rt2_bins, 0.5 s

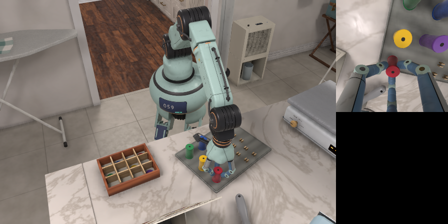R 503 287 59, -1 0 -100, -65 76 0, 26, tips 0 -18 146, 18 11 146, -20 11 146. Base. Camera 1156 312 882, -72 -22 -65, -28 96 -2

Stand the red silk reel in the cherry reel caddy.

0 126 116 152 136 114 128 236 128 131 127 125 127 126 130 127 126 128 128 128
